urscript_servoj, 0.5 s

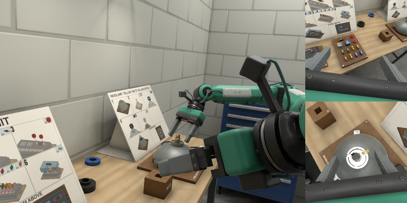R joints 75 98 -76 116 -68 57 -35, 482 -459 124, 40 45 -80, 73 -68 -1, 80. L joints 44 47 -5 143 -101 87 18, 453 191 288, 60 -62 -51, -74 -67 -6, 110. Torso joints 607. Base. Camera 487 578 446, 10 -98 -18, -99 -12 8
servoj([1.3063, 1.7054, -1.3196, 2.0228, -1.1850, 0.9963, -0.6071]) # right
rq_move(70) # right
servoj([0.7610, 0.8267, -0.0937, 2.4901, -1.7593, 1.5224, 0.3076]) # left
rq_move(0) # left
set_torso([0.607])
set_base([0.000, 0.000, 0.0000])

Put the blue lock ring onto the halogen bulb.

servoj([1.3665, 1.6330, -1.1318, 2.0242, -1.2165, 1.2671, -0.5459]) # right
servoj([0.7611, 0.8247, -0.0983, 2.4850, -1.7629, 1.5214, 0.3041]) # left
set_base([0.000, 0.000, 0.0006])
